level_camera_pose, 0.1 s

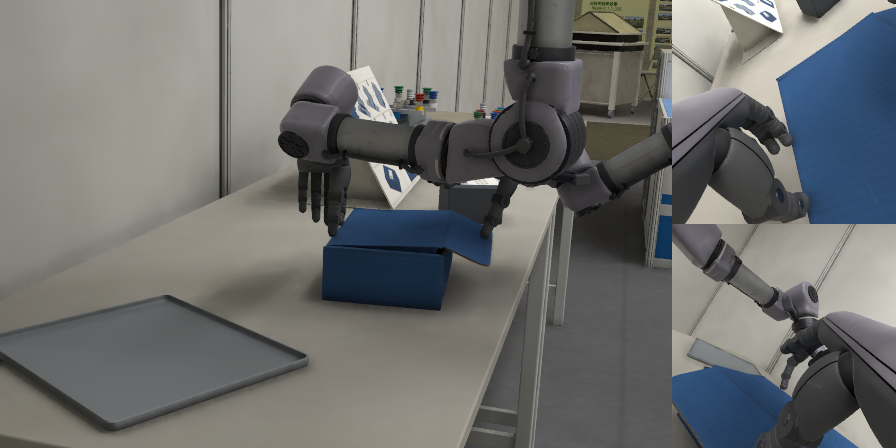R 206 296 1337, -59 68 -43, -62 -73 -29, 96, tips 15 -12 123, 26 103 125, 5 106 125, -16 106 122, -39 99 105. L 8 326 1331, 0 100 1, -3 1 -100, 50, tips 15 -14 124, 23 -79 126, 5 -80 125, -14 -79 122, -35 -80 109. Base. Camera 1242, 1 24 97, 100 -3 0
R551574584441568457438427471096t500500500i500500500m500500500r500500500l500500500 L502582583500600501497501400050t500500500i500500500m500500500r500500500l500500500 B500500500

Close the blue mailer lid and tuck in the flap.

R551580584440568457438427471096t500499500i500503499l499502499 L502583582500600500497500400048t500497501i500499501m500501500
